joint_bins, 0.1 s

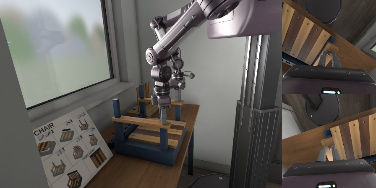R joints 76 45 -128 121 -50 -32 -154, 261 -179 221, -1 0 -100, 74 67 -1, 18. L joints 76 18 -115 85 -60 -11 151, 433 68 222, 0 0 -100, 11 99 0, 18. Torso joints 948. Base. Camera 629 712 546, -16 -95 -29, -98 18 -7

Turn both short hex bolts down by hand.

128 128 128 128 128 128 128 1 128 128 128 128 128 128 128 0 128 128 128 128
